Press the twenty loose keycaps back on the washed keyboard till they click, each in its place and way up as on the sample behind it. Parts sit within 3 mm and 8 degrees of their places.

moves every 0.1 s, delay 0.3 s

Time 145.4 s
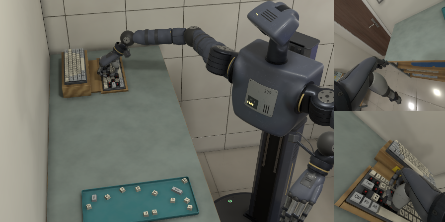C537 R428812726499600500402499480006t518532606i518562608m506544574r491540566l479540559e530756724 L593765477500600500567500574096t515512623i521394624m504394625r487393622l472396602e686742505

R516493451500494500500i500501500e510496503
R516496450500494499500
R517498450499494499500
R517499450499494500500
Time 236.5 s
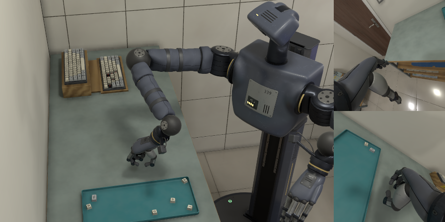C537 R478807558500600500400500507009t518530606i518564608m506544574r490540566l479539560e472733627 L593765477500600500567500574096t515512623i521394624m504394625r487393622l472396602e686742505

R514510449499488500500
R513513452499489500500
R511516457499490500500
R508514468499493500500
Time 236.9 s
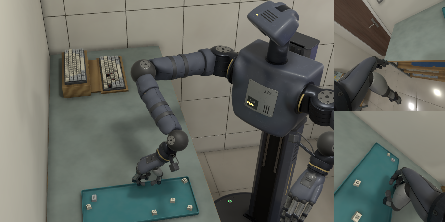C537 R484809535500600501401500489009t518530606i518564608m506544574r490540566l479539560e479735609 L593765477500600500567500574096t515512623i521394624m504394625r487393622l472396602e686742505

R505509480499496501500
R502504490499498501500
hold
hold
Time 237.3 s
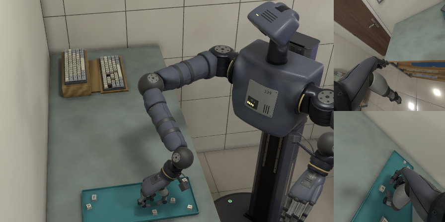C537 R488815520500600500403500478009t518530606i518564608m506544574r490540566l479539560e485740598 L593766477500600500567500574096t515512623i521394624m504394625r487393622l472396602e686742505

hold
hold
R500504500500499500500
R500508501
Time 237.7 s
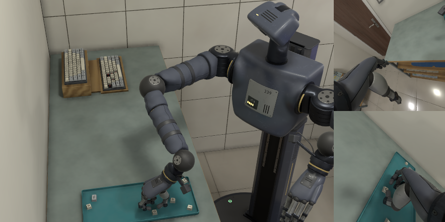C537 R488815520500600500403500477009t518530606i518564608m506544574r490540566l479539560e485741597 L593765477500600500567500574096t515512623i521394624m504394625r487393622l472396602e686742505

R500510501e501501498
R500508500e501500499
R500505500
R500504500500500499500
hold
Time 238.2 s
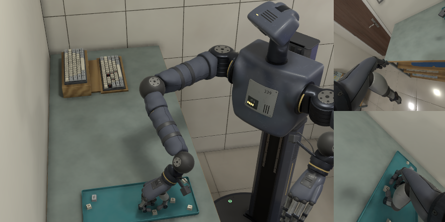C537 R488819520500600500403500476009t518530606i518564608m506544574r490540566l479539560e486742597 L593765477500600500567500574096t515512623i521394624m504394625r487393622l472396602e686742505

hold
Rt500504500i500495500
Rt500505500
Ri500494500
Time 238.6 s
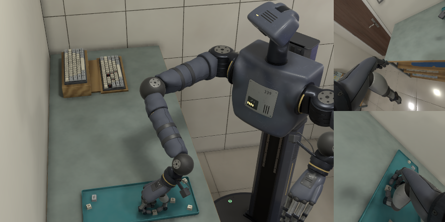C537 R488820520500600500403500476009t518530606i518564608m506544574r490540566l479539560e486743597 L593765477500600500567500574096t515512623i521394624m504394625r487393622l472396602e686742505

Ri501494500
Rt500499499i500498498
Rt500501498i500496497m500500498r500500499l500500499
Rt501505497i501495496m500500497r500500497l501500497
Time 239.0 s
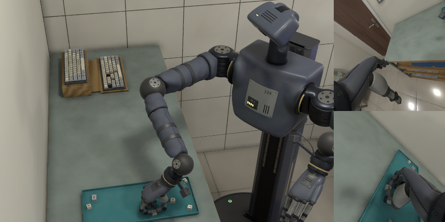C537 R488820520500600500403500476003t518533607i518559609m506544574r490540566l479539560e486743597 L593765477500600500567500574096t515512623i521394624m504394625r487393622l472396602e686742505

Rm500500497
Rt500505497m500500497r500500497l501500497
Rm500500497r500500497
Rm500500497l500500498
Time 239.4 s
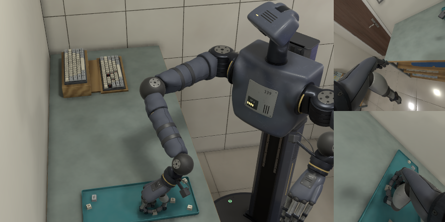C537 R488820520500600500403500476004t518533606i518559608m506544572r490540564l479539558e486743597 L593765477500600500567500574096t515512623i521394624m504394625r487393622l472396602e686742505

Rm500500497r500500497l500500498
hold
R500498501m500500497r500501497l500501498
R499491502
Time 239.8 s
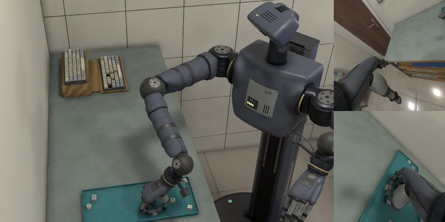C537 R488820520500600500403500476004t518533606i519559608m506544568r491540561l479539555e486743597 L593765477500600500567500574096t515512623i521394624m504394625r487393622l472396602e686742505

R498483506m501500497r499501498l500501498
R494479521
R490479536m500501498r499501499l500501499
R488481545e479482540
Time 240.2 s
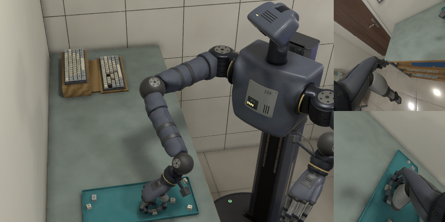C537 R488816521500600500403500476004t518533606i519559608m506544565r490541557l479540552e485741599 L593766477500600500567500574096t515512623i521394624m504394625r487393622l472396602e686742505

R487484550e481484543
R486490551500501500500r500501499l500501499e483490546
R486496551e485496549
R486498551e488496552
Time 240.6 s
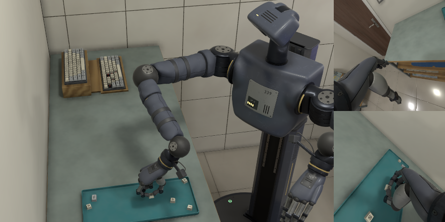C537 R483808539500600500403500476004t518533606i519559608m506545563r490542557l478541552e476733616 L592765477500600500568500574096t515512623i521394624m504394625r487393622l472396602e686742505

R486499552
R487500552501501500500
R486500552
R486500552e504504558
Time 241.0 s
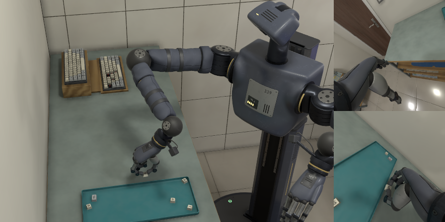C537 R477807559500600499403500477004t518533606i519559608m506545563r490543556l478542551e470732639 L593766477500600500567500574096t515512623i521394624m504394625r487393622l472396602e686742505

R486500552e509504561
R486500552e515508561
R487500552e521512563
R487500552500501500500
